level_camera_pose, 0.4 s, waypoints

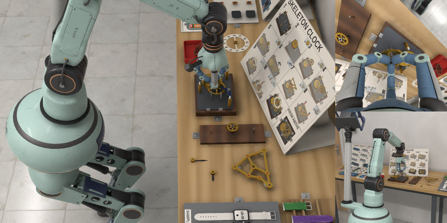R 92 1215 1198, 0 100 0, -8 0 100, 5, tips 0 -10 132, 9 4 132, -9 5 132. Base. Camera 1315, -3 75 66, 100 4 0
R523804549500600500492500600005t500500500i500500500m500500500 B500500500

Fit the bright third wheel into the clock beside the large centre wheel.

R523805549500600500492500600000t500502499i497498497m504498497
